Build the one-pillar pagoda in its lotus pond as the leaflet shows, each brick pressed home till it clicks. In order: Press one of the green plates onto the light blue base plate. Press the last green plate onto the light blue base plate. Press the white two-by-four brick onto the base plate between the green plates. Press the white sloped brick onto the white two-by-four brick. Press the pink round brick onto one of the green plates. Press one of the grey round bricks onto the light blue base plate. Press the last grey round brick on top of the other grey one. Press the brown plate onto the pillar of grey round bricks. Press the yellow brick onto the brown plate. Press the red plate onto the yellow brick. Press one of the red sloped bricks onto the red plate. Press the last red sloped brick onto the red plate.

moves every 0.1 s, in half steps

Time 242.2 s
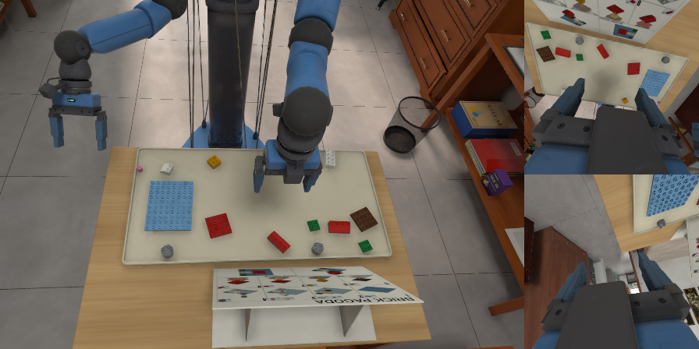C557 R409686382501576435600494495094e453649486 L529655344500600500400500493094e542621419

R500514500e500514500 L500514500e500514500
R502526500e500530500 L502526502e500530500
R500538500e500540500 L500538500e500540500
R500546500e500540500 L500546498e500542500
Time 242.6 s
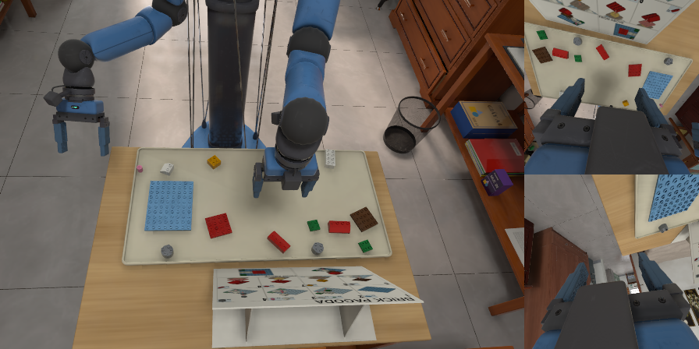C557 R409693382501576435600494495094e453654486 L529662344500600500400500493094e542626419

R500548500e500540502 L500548500e500542502
R500544502e500540500 L500542500e500542502
R500542502e500540500 L500542500e500542500
R500540500e500540500 L500540500e500540500
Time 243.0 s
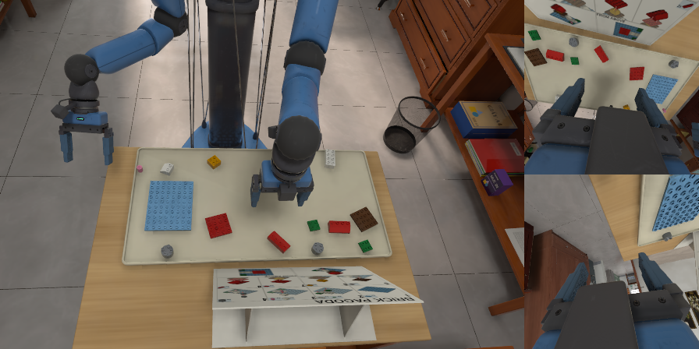C557 R409703382501576435600494495094e453664487 L529673344500600500400500493094e542636419

R500536500e500540500 L500536502e500540500
R500538500e500540500 L500538500e500540500
R500540500e500540500 L500540500e500540500
R500540500e500540500 L500538500e500540500
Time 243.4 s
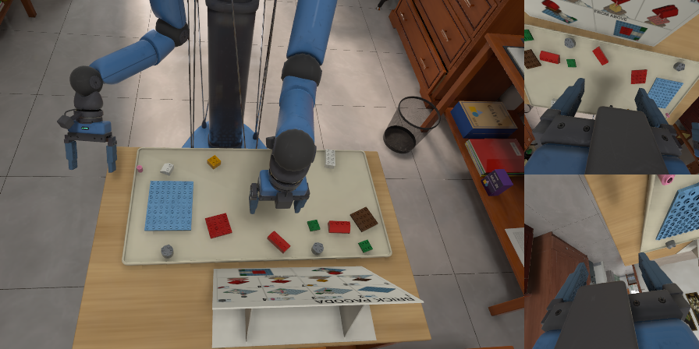C557 R409712382501576435600494495094e453673486 L529682344500600500400500493094e542645419

R500538500e500540500 L500538500e500540500
R500538500e500540500 L500540500e500540500
R500536500e500540500 L500538500e500540500
R500536500e500540500 L500534500e500540498
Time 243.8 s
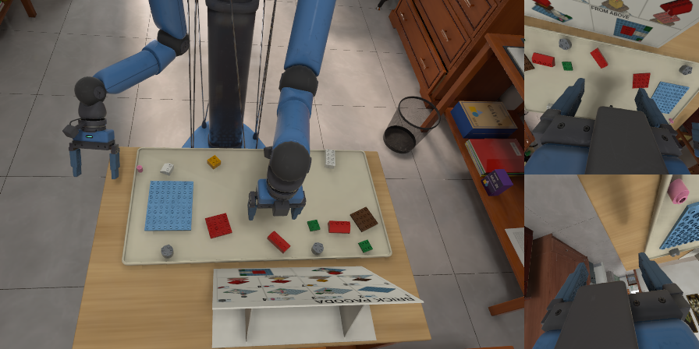C557 R409721382501576435600494495094e453682486 L529690344500600500400500493094e542654419

R500528502e500540500 L500526500e500538498
R500516502e500528500 L500516502e500526498
hold
hold
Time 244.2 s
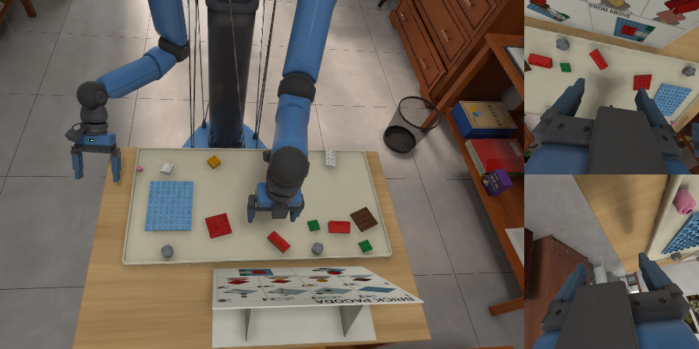C557 R409724382501576435600494495094e453688486 L529693344500600500400500493094e542659419

R500500500
hold
hold
R500486502505488512500 L522508496494498498460
